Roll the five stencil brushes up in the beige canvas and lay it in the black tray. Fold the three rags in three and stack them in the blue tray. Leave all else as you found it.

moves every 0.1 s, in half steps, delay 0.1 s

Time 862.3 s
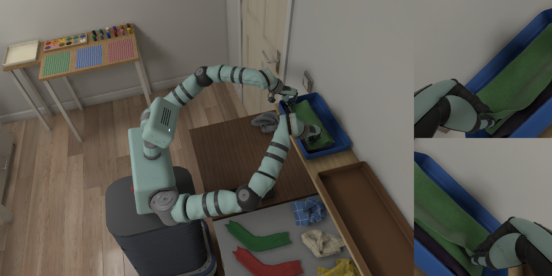C550 R579767459510599512597487522000t514535605i516542605m504540606e512758394 L567768509514599495403513478000t513465605i518457606m504460605e475746541

Rt499489499i501511499m500514499 Lt500511500i500490499m500487501
Rt500490499i501510499m500510499
R496496499500500502500t500496500i501505500m500503499 Lt500503500i500498500m500497500
Rt500499501i500500501m500499501 L496496501500500502500
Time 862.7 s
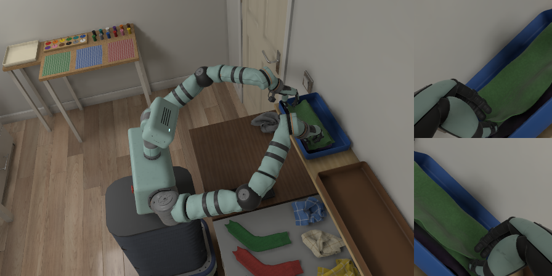C550 R579767459509599512597488522015t512526604i518553605m503554605e511758395 L567768509513599494403512478015t513474604i518447605m504447605e475746541

R496494499t500501501 L496492501
R496488499 L496488499
R494480499 L494482499
R492474499 L492476499
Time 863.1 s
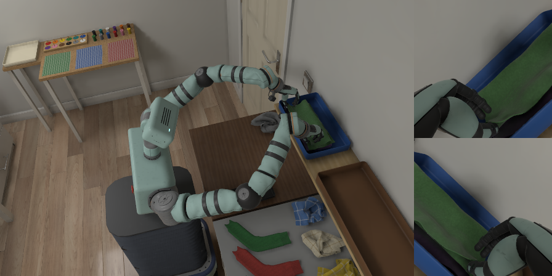C550 R579766459508599511597489523016t512525605i518553606m503553606e511757396 L567766509512599494403511478016t513475605i518447605m504446605e475746540

R490472499 L490470499
R486470498501500496500 L486468496501500496500e493486491
R482470495e494484499 L482466495
R479468495501500496500 L478464497503500496500
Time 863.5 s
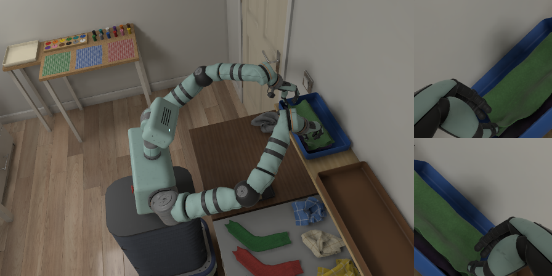C550 R577760459510599512597488522015t512525605i518553606m503553606e510754396 L565760509514599494403512478016t513475605i518447605m504446605e473743539

R475466494501500494500 L474462496503500494500
R471468492501500494500 L469466493501500494500
R467468493503500496500 L465466491501500496500
R461468490503500496500 L461468490501502496500
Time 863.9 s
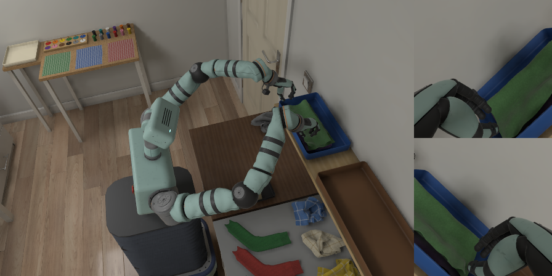C550 R572754458514598512596484522015t512525605i518553606m503553606e508750392 L560753507518598496404516478016t513475605i518447605m504446605e469738541

R465474491 L467476493
L480488497500500498500
L494496499
R500498502
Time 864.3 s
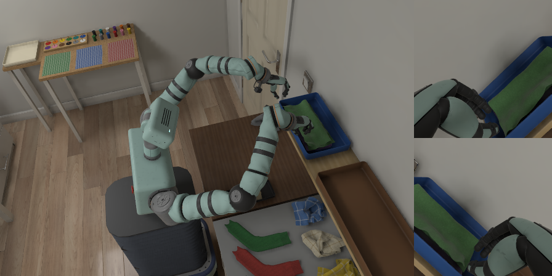C550 R567750456515598513596482522015t512525605i518553606m503553606e507749389 L555749506520598496404518478016t513475605i518447605m504446605e466736543

hold
hold
hold
R492494499 L494494501
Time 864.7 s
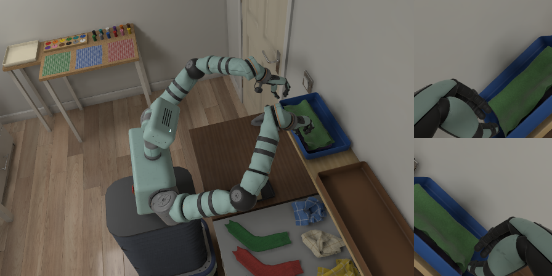C550 R567750457515598513596483522015t512525605i518553606m503553606e507749389 L555749506520598496404518478016t513475605i518447605m504446605e466736543

hold
hold
hold
R475498492504500501500 L468502524502500498500
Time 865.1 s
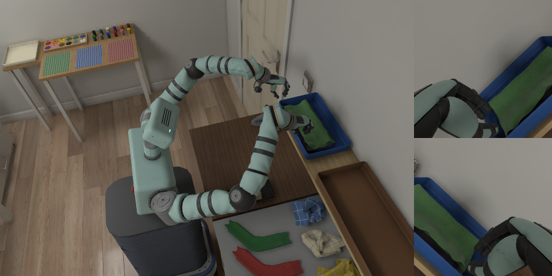C550 R567750456515598513596483522015t512525605i518553606m503553606e507749389 L555749506520598496404518478016t513475605i518447605m504446605e466736543

R452498485508498501500 L438504548505500497500
R442498483510498501500 L429506556505500495500
R443500486510498503500 L435510555503498494500
R454502485510498503500 L450516553503498496500
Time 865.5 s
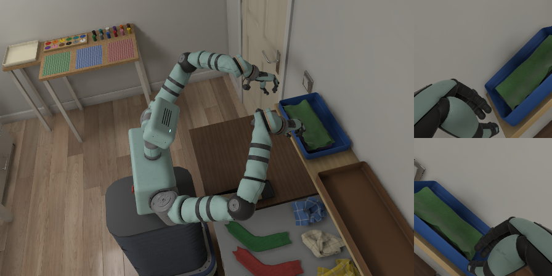C550 R557750454514597519596482522015t512525605i518553606m503553606e505749381 L544751516523597499405522479016t513475605i518447605m504446605e458737555

R462504486512498504500t500499500i500501500m500501500 L464520553505500497500t500501500i500499500m500499500
R468508485515498506500 L476528551505500497500
R470510485519496509500t500498500i500502500m500502500 L483536550505500497500t500502500i500497500m500498500e469520536
R472512486521496509500i500502500m500502500 L485550550505500497500t500502500m500498500
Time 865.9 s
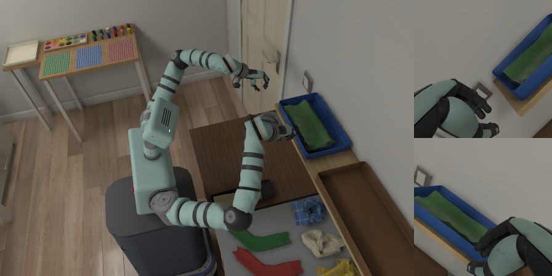C550 R549752451511595529596483522017t512525605i518554606m503554606e502751372 L537757528527596501406527479017t513476605i518446605m504446605e448741567

R471516488523496509500 L485560550505498497500t500503500m500498500
R473520488523496511500t500498500i500502500m500502500 L487570549503498496500i500498500m500498500
R477522489521496511500 L487578545503500496500t500502500i500498500m500498500
R481522489521496509500t500497500i500503500m500503500 L488582541505500497500t500502500i500497500m500497500
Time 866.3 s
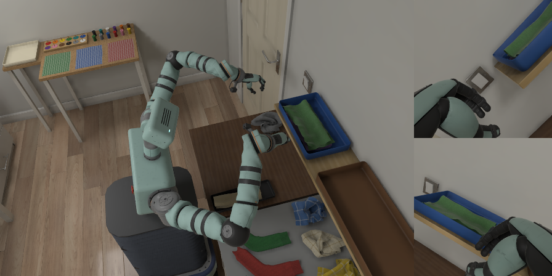C550 R543757449502588547597486522021t512522605i518556606m503556606e499757361 L534774540530595505407531479023t513478605i518443605m504443605e439750577

R483522489523496509500t500499500i500501500m500501500 L489582537505498495500t500502500
R483522491523496509500t500497500i500503500m500503500 L489582531503498494500t500503500i500497500m500497500
R485522492521498509500 L493580523503500496500
R487520494521498509500 L495576520502500498500t500502500
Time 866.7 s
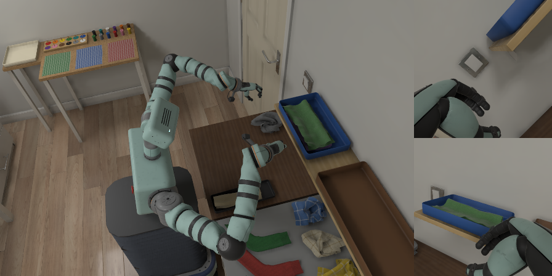C550 R540761448496580560597488522026t512520605i518559606m503559606e496762354 L533790547534594507408534479028t513481604i518440605m503440605e435756581

R489518494519498509500 L497572518502500498500t500502500m500499500
R491518495519498507500 L502572516e507520505
R490518497519498507500 L506572517500500498500i500499500
R491518495519498507500 L510572516
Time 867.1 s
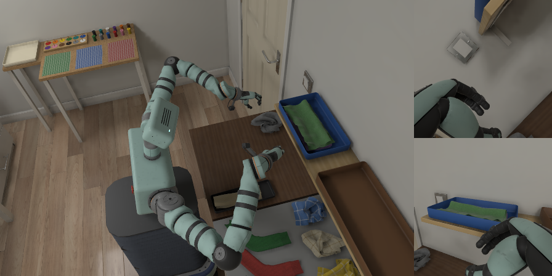C550 R538766447491570571597490522028t512519605i518560606m503560606e492767348 L534807551535593508409536480031t513482604i518439605m503439605e435761583

R490520497519498507500 L512572516m500499500
R490520497519498507500 L516574514500500498500
R492518497519498507500 L518574515t500501500
R494518497519498507500 L520574513500500498500
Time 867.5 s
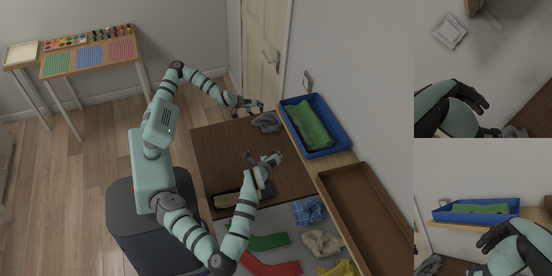C550 R536770447487558580597492522028t512519605i518560606m503560606e488770344 L537824554536593508409537480032t512483604i518438605m503438605e439768584

R494518497519498507500t501499500i500501500m500501500 L521574511i500499500e535540493
R494518497519498507500 L523574511500500498500e536542491
R496516497517498507500 L523570509e536546489
R496508497512498504500 L514540504
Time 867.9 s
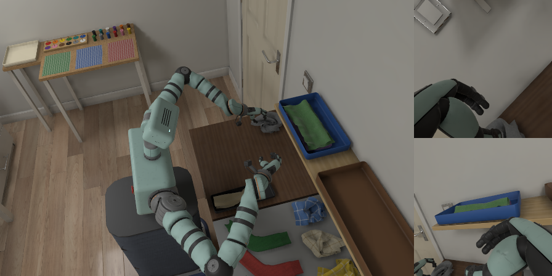C550 R535775447482543588597494522030t513518605i518561606m503561606e485774340 L543843557536593508409537480033t512483604i518437605m503438605e447780583

L502512500
hold
hold
hold
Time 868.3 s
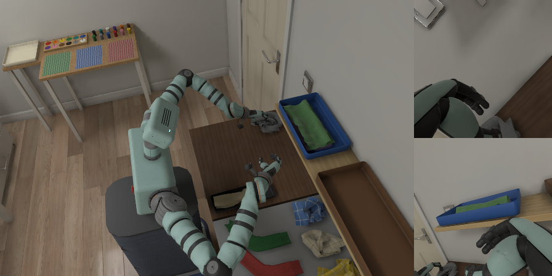C550 R535775447482542589597494523030t513518605i518561606m503561606e484775339 L544845557537593508410538480033t512483604i518437605m503438605e448781583

hold
R500500500 L500496500
R502500502 L502496502
L500496500500500498500
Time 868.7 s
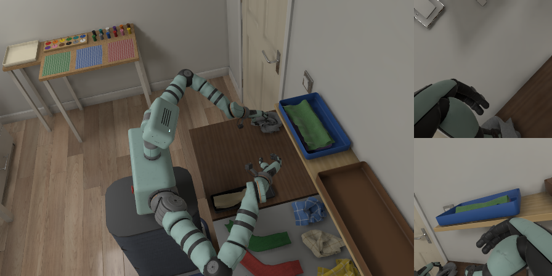C550 R535775447482542589597494523030t513518605i518561606m503561606e484775340 L544845558537593508410538480033t512483604i518437605m503438605e448781583

hold
L498498500
hold
L502502500502492498500t500496500i500505500m500505500
L508512499503478496500t501494499i500504499m500502499
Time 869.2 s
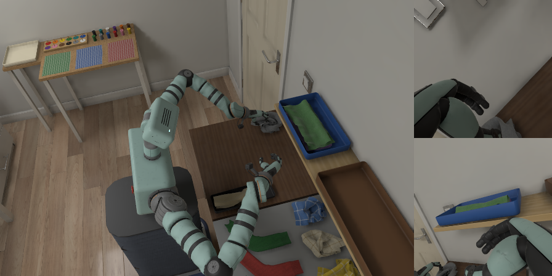C550 R536775447482542589597494523030t513518605i518561606m503561606e485775340 L544845558537592509410538480033t512483604i518437605m503438605e448781583

L514518500503470492500t500498500i500502500m500502500
L516520500505468491500t500497500i500502500m500501500
L514520500505466491500t501491498i500506499m500504499
L512520500505466491500t500499500i500501500m500501500
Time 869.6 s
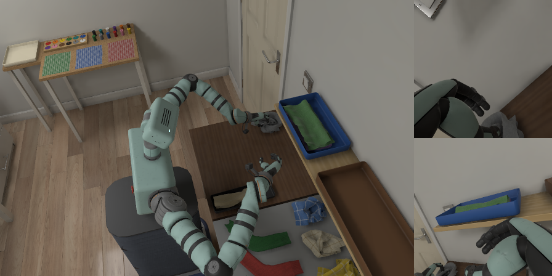C550 R536775447482542589597494523030t513518605i518561606m503561606e485775340 L547849558539590518417543464027t513480604i518441605m503441605e454788579

L510522499505468493500t500492498i500505499m500503499e541538466
L510524499505468493500t499504501i500498501m500499501e542538462
L510524499505468491500e540544459
L508526499505468491500m500499501
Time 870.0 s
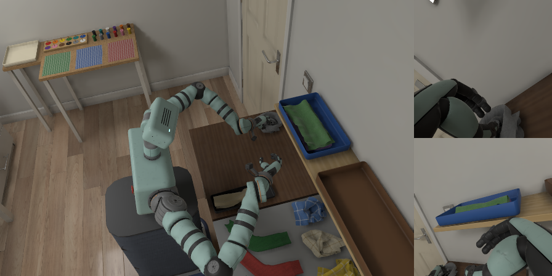C550 R536775447482542589597494523030t513518605i518561606m503561606e485775340 L550855559538587531432549446017t513474603i518445605m503443605e462796572

L508524501507470493500
R496496499 L506524503507472495500
L504528503507474495500
L503528507507476495500
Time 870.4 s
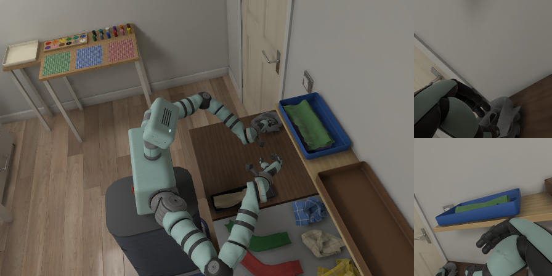C550 R536775447482542589597494523030t513518605i518561606m503561606e485775340 L553861559534584543448555434024t512478604i518443606m503442605e469806564

L503528508507476495500
L503528510507476495500
L499522508505482497500
L497508504502492498500
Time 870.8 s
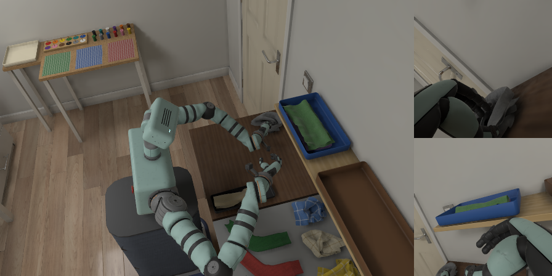C550 R536775447482542589597494523030t513518605i518561606m503561606e484775340 L554868562527580553463560429024t512478604i518443606m503442606e473815554

hold
hold
hold
hold
L501502506
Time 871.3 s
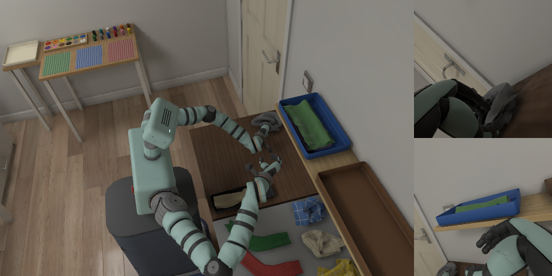C550 R536775447482542589597494523030t513518605i518561606m503561606e484775340 L553869562526579555466561428024t512478604i518443606m503442605e473817552

L504506511
L504502513
L506498515e507492493
L505496519
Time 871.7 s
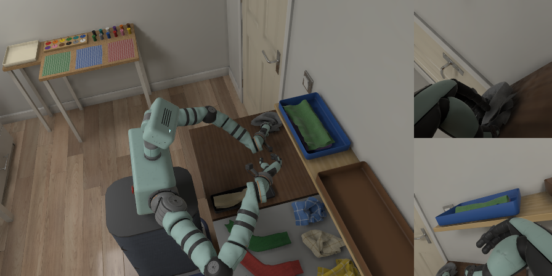C550 R536775447482542589597494523030t513518605i518561606m503561606e484775340 L555871564526579555466561428024t512478604i518443606m503442605e474816551

L506494517
L503496510
hold
hold
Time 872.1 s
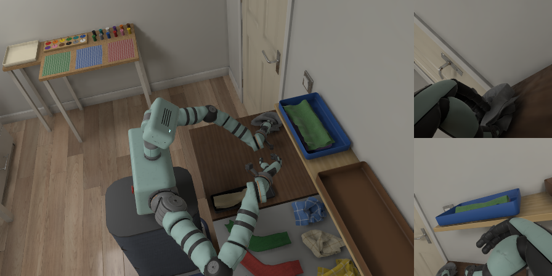C550 R536775447482542589597494523030t513518605i518561606m503561606e484775340 L556870567526579555466561428024t512478604i518443606m503442605e475815551

Lt500497500i500504500m500503500
Lt500495500i500506500m500506500
Li500506500
Lt500496500i500506500m500506500
Lt500496500i500506500m500506500
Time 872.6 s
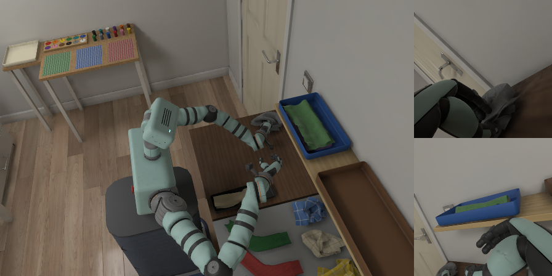C550 R536775447482542589597494523030t513518605i518561606m503561606e484775340 L556870567526579555466561428014t512474604i518448606m503447606e475815551

Lt500496500i500506500m500506500
Lt500496500i500507499m500506499
Lt500496500i500507499m500506499
Lt500495500i500506499m500506500
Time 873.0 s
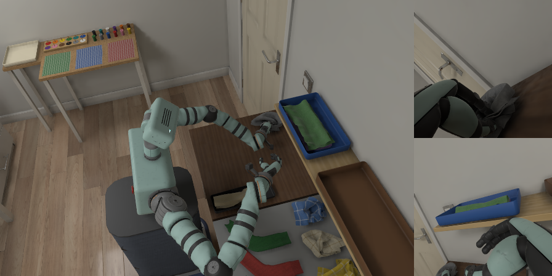C550 R536775447482542589597494523030t513518605i518561606m503561606e484775340 L556870567526579555466561428002t512470605i518456606m503455605e475815551

Lt500495500i500505499m500505500
Lt500494500i500505499m500506500
Lt500496499i499503499m500502499
Lt501487496i498508497m501505497
Lt502479492i498514494m501508496
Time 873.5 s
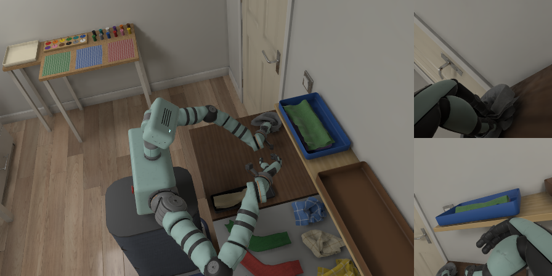C550 R536775447482542589597494523030t513518605i518561606m503561606e484775340 L556870567526579555466561428000t512470606i518457606m503458606e475815551

Lt503475489i498517492m501510495
hold
hold
hold
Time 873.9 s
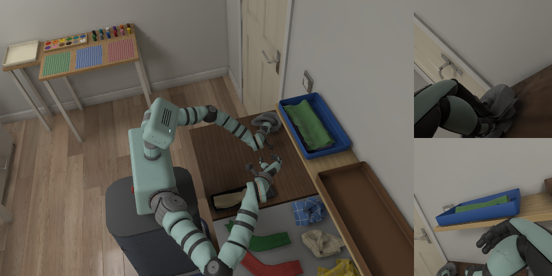C550 R536775447482542589597494523030t513518605i518561606m503561606e484775340 L556870567526579555466561428000t512469605i517459605m503460606e475815551

hold
L496498501m502507496
hold
hold
L496496499
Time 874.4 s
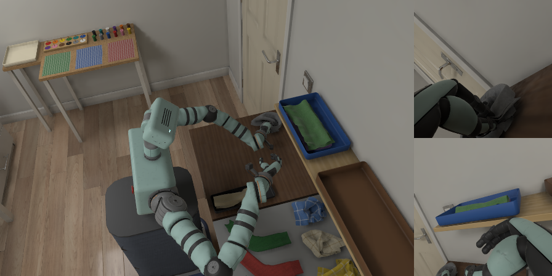C550 R536775447482542589597494523030t513518605i518561606m503561606e484775340 L556871567526579555466561428000t513469605i518459605m507460606e475815551

hold
L496492499
L492466497498506502500
L487436492496512501500
L481422489496516501500e480450554
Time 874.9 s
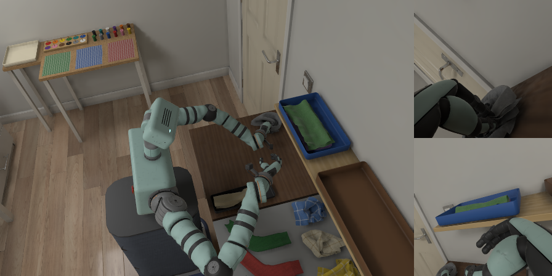C550 R536775447482542589597494523030t513518605i518561606m503561606e484775340 L555866566527580553464560429000t513469605i518459605m507460606e472811557

L480420487493516503500e481446550
L478418485493514503500e480448544
L478418485495514503500
L476416482495516505500
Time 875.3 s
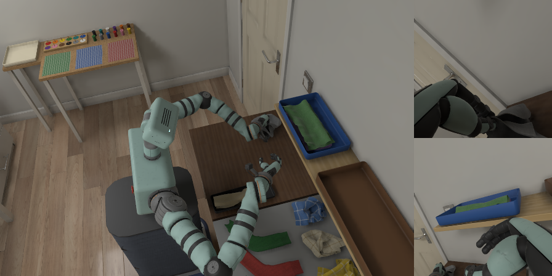C550 R535775447482542589597494523030t513518605i518561606m503561606e484775340 L552851563531582547455557431000t513469605i518459605m507460606e469803565

L472416482495516505500
L468414481495516505500e473446530
L467412479495516505500e474444527
L463412476495516505500e473448522
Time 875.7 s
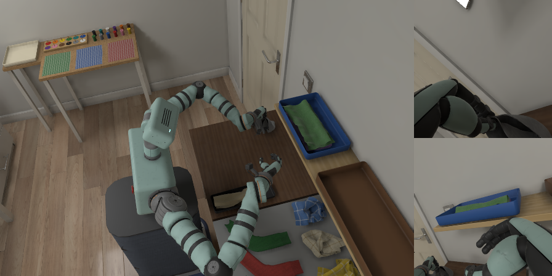C550 R536775447482542589597494523030t513518605i518561606m503561606e484775340 L546833559534585540445552435000t513469605i518459605m507460606e462792573

L461412474495516505500e471450520
L462412472495516505500e471450516
L464410472495516505500
L468410471495516505500
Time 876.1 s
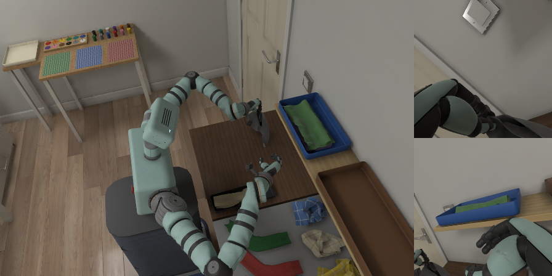C550 R536775447482542589597494523030t513518605i518561606m503561606e485775340 L539815553535588533436548441000t513469605i518459605m507460606e455780578

L470412469495516505500
L472412468495514503500
L475412464497514504500
L478410458497514506500
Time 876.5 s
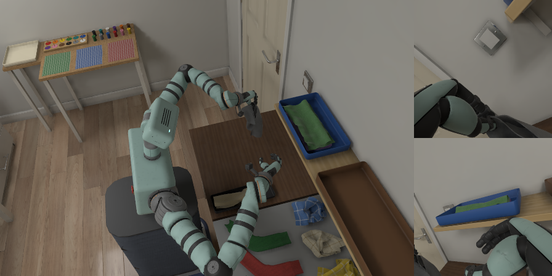C550 R536775447482542589597494523030t513518605i518561606m503561606e485775340 L532796547536590526427544447000t513469605i518459605m507460606e450771580

L480408457497512506500
L481408453497512506500
L483410449497512506500
L485414447497512504500
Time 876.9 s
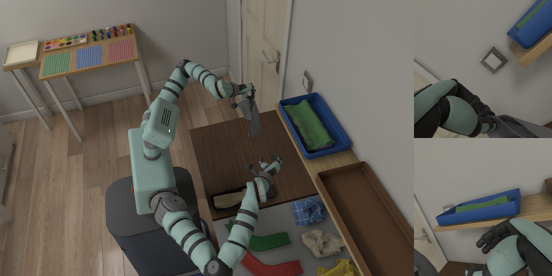C550 R536775447482542589597494523030t513518605i518561606m503561606e485775340 L528774535534592520420540455000t513469605i518459605m507460606e452758575

L487418450497512504500
L491424450497514506500
L493430450497514504500
L495438453497510504500
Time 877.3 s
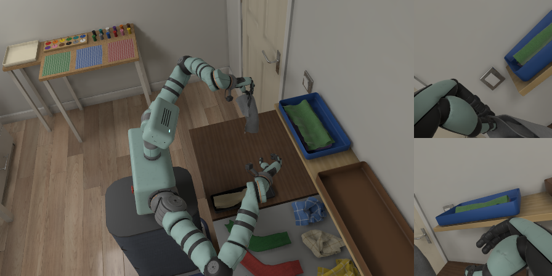C550 R536775447482542589597494523030t513518605i518561606m503561606e485775340 L526759525532593516415536461000t513469605i518459605m507460606e455751570

L496442455497508504500
L498444455498508502500
L498444455498508502500
L498446455499508504500
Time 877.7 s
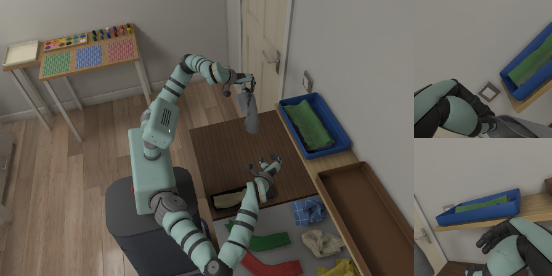C550 R536775447482542589597494523030t513518605i518561606m503561606e485775340 L525746514531594512412533467000t513469605i518459605m507460606e458743561

L501450454500508502500
L501454454500508502500
L501456454498506502500
L503458454498508502500
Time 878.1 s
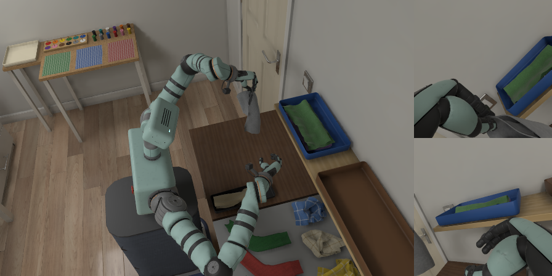C550 R536775447482542589597494523030t513518605i518561606m503561606e485775340 L526734503528596510408530473000t513469605i518459605m507460606e462735548

L505462454498508502500
L504466456499508504500
L504472458500508502500
L502482474
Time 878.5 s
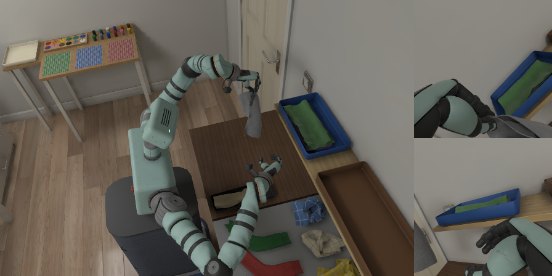C550 R536775447482542589597494523030t513518605i518561606m503561606e485775340 L527728493526596507406527477000t513469605i518459605m507460606e464732540

hold
L497498504498500500500
hold
hold
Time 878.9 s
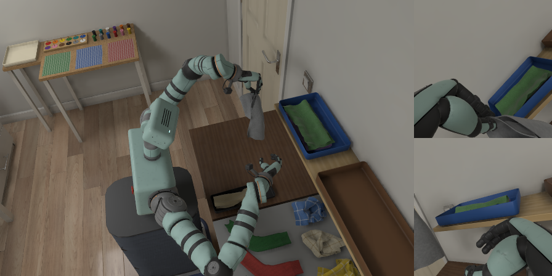C550 R536775447482542589597494523030t513518605i518561606m503561606e485775340 L528726490526596506406526479000t513469605i518459605m507460606e465731537

hold
hold
hold
hold
